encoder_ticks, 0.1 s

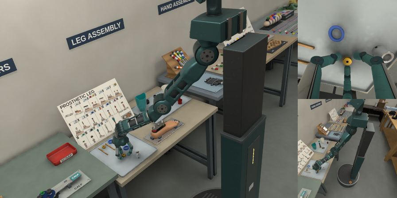R joints -43 36 33 -42 -51 -104, 486 297 23, 0 0 -100, -98 19 0, 37, tips 0 -27 153, 23 13 152, -23 13 152. Torso joints 745. Base. Camera -624 991 1119, 66 -57 -50, -71 -70 -14
1563,2454,2422,1571,1472,866,37,0,-27,153,23,13,152,-23,13,152,745,0,0,2048

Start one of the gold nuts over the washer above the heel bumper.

1563,2455,2416,1569,1475,868,34,0,-23,153,21,12,152,-21,12,152,745,0,0,2048
